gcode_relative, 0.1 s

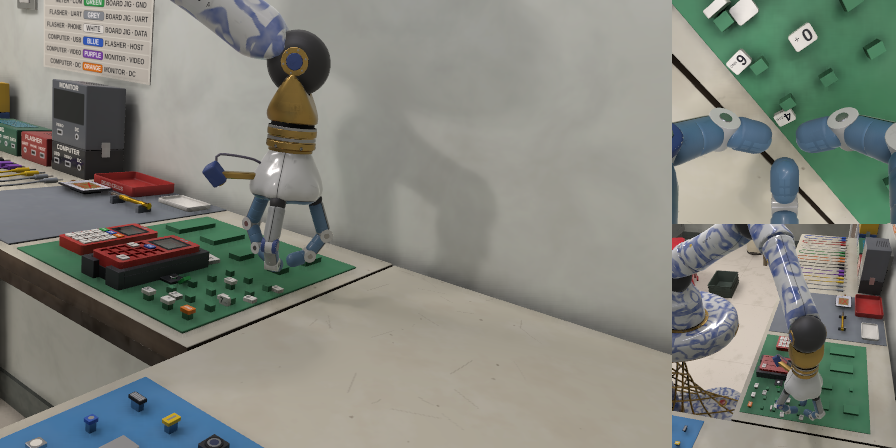R 482 -311 888, 0 -2 -100, 94 35 0, 18, tips 0 -17 133, 15 8 133, -14 9 132. Base. Camera -83 -678 1122, 86 45 -24, 49 -86 13

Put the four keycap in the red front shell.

G91 G1 X-0.2 Y-0.7 Z-7.0 A1.3 B1.7 C0.0 S18.1
